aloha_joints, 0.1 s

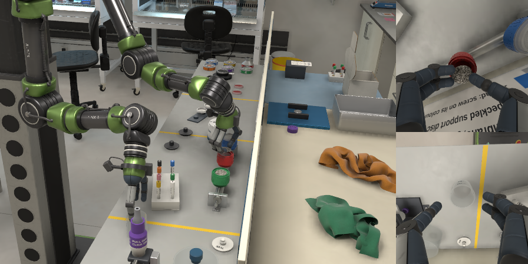R joints 15 -10 113 -37 -88 -113, 387 -375 917, 0 0 -100, -7 100 0, 73, tips 0 -46 146, 12 45 147, -12 44 147. L joints -32 28 67 -40 -92 -94, 589 -16 928, 0 0 -100, 56 83 0, 22, tips 0 20 129, 12 -19 130, -12 -20 131. Torso joints 737. Base. Camera 707 -1334 1622, -14 89 -43, 98 18 3
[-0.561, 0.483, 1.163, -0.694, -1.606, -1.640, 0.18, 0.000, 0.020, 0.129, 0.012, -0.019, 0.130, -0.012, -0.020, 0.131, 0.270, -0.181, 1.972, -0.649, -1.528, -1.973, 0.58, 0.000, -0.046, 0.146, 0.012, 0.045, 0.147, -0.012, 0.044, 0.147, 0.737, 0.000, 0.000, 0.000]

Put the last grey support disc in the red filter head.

[-0.561, 0.484, 1.127, -0.694, -1.577, -1.616, 0.06, 0.000, 0.014, 0.127, 0.012, -0.016, 0.129, -0.012, -0.015, 0.129, 0.270, -0.182, 1.972, -0.649, -1.528, -1.973, 0.59, 0.000, -0.046, 0.146, 0.012, 0.045, 0.147, -0.012, 0.045, 0.147, 0.737, 0.000, 0.000, 0.000]
